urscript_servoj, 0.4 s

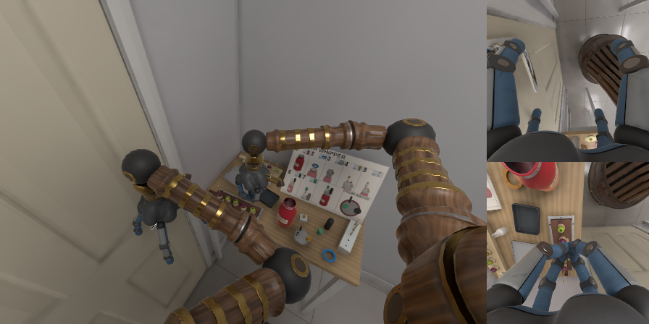R joints 44 88 -100 119 84 -82 -18, 575 -143 169, -1 0 -100, -6 100 0, 0, tips 0 -7 178, 8 0 178, 0 11 179, -9 1 178. L joints 106 -63 -99 137 -76 -115 33, 471 160 221, 0 0 -100, 0 -100 0, 195, tips 0 110 179, 110 0 179, 0 -110 179, -110 0 179. Torso joints 409. Base. Camera 118 -19 809, 72 -14 -68, -19 -98 0
servoj([0.7687, 1.5437, -1.7488, 2.0696, 1.4684, -1.4370, -0.3206]) # right
rq_move(255) # right
set_thumb([0.000, -0.007, 0.178]) # right
set_index([0.008, 0.000, 0.178]) # right
set_middle([0.000, 0.011, 0.179]) # right
set_ring([-0.009, 0.001, 0.178]) # right
servoj([1.8429, -1.1006, -1.7224, 2.3870, -1.3324, -2.0048, 0.5717]) # left
rq_move(0) # left
set_thumb([0.000, 0.110, 0.179]) # left
set_index([0.110, 0.000, 0.179]) # left
set_middle([0.000, -0.110, 0.179]) # left
set_ring([-0.110, 0.000, 0.179]) # left
set_torso([0.409])
set_base([0.000, 0.000, 0.0000])

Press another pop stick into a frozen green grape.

servoj([0.5733, 1.5051, -1.7462, 1.8111, 1.4641, -1.4178, -0.3900]) # right
set_thumb([0.000, 0.017, 0.162]) # right
set_index([-0.028, 0.001, 0.149]) # right
set_middle([0.003, -0.025, 0.151]) # right
set_ring([0.023, 0.002, 0.154]) # right
servoj([1.8408, -1.0994, -1.7193, 2.3870, -1.3298, -2.0041, 0.5738]) # left
set_torso([0.411])
set_base([0.000, 0.000, -0.0002])
